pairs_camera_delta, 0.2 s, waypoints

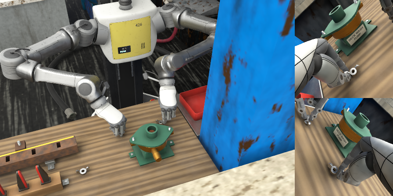R -112 144 1189, 8 78 62, 80 32 -51, 0, tips 16 37 134, 19 56 136, 7 48 68, -11 46 60. L 74 93 1242, 3 80 60, -9 -59 80, 0, tips 16 -38 134, 18 -57 136, 7 -48 68, -11 -47 60. Base. Camera 913, -2 -75 -66

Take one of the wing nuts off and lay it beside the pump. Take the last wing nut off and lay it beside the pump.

R: position x=+0 y=-1 z=-1 thumb thumb_x=+0 thumb_y=-2 thumb_z=-1 index index_x=+0 index_y=+1 index_z=-1 middle middle_x=+0 middle_y=+0 middle_z=+0 ring ring_x=+0 ring_y=+0 ring_z=+0 | L: position x=+0 y=-1 z=-1 thumb thumb_x=+0 thumb_y=+2 thumb_z=+0 index index_x=+0 index_y=-1 index_z=+0 middle middle_x=+0 middle_y=+0 middle_z=+0 ring ring_x=+0 ring_y=+1 ring_z=+0 | base forward=+0 left=+0 turn_left=+0.0
